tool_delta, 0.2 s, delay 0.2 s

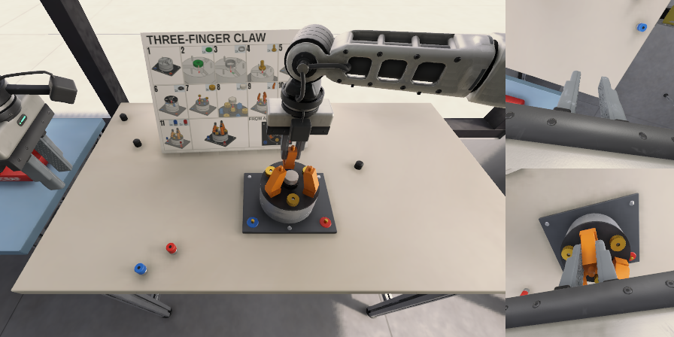R 81 364 331, 0 100 1, 100 0 0, 17. L -314 295 223, 0 100 0, 16 0 -99, 26. Base. Head 0 52. Camera 493, 0 78 62, 100 0 0

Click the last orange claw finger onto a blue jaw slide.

R500500510500500500483 L500500500 B500500500
